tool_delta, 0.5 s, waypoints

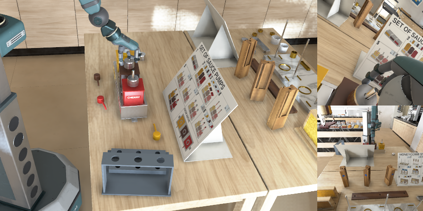R -74 747 1180, 1 100 8, 100 0 -7, 27, tips 0 18 125, 29 75 125, 6 45 70. Base. Camera 1723, 4 64 77, 100 -7 0

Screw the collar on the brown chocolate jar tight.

R500500500500500500473t502517500i500484498m500500500 B500500500
